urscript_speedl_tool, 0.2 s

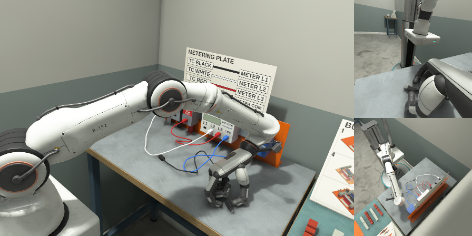R 209 598 633, 5 91 -42, -99 0 -13, 14, tips 24 41 155, 25 92 157, 9 62 104, -14 58 89, -31 56 82. Base. Camera 596, 3 42 91, 100 -8 0

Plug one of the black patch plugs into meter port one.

speedl(in_tool([0.010, -0.002, -0.020, 0.00, 0.00, 0.00]), a=5)
rq_move(230)
set_thumb([0.000, 0.000, 0.000])
set_index([0.000, 0.000, 0.000])
set_middle([0.000, 0.000, 0.000])
set_ring([0.000, 0.000, 0.011])
set_little([0.000, 0.000, 0.000])
set_base([0.000, 0.000, 0.00])
